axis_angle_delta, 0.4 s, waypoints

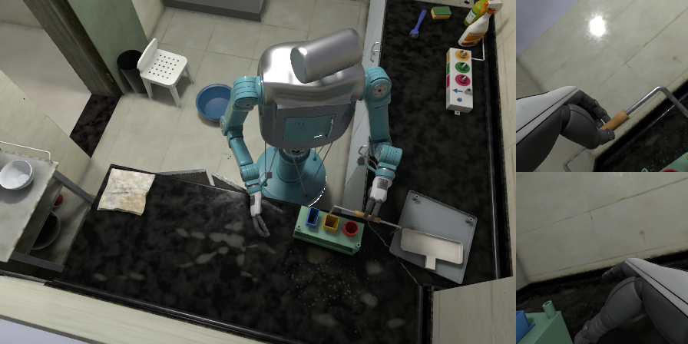R 492 -174 135, 58 66 -47, 81 -55 23, 96, tips 15 -12 123, 21 106 124, 4 106 125. L 536 147 299, 60 -28 -75, -70 28 -66, 11, tips 16 -33 124, 22 -59 126, 5 -60 125. Base. Camera 859 -251 1449, -41 2 -91, 8 100 -1

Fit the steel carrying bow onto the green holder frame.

right position: 0.0 0.0 0.0; rotation: 0.43 -0.23 0.87 0.1
left position: 2.3 -9.2 0.0; rotation: 0.36 -0.29 -0.89 1.5; gripper: 0.0; thumb: 0.4 -2.9 -1.2; index: -0.2 1.9 -0.8; middle: 0.0 0.8 -0.4
base: 0.0 0.0 0.0
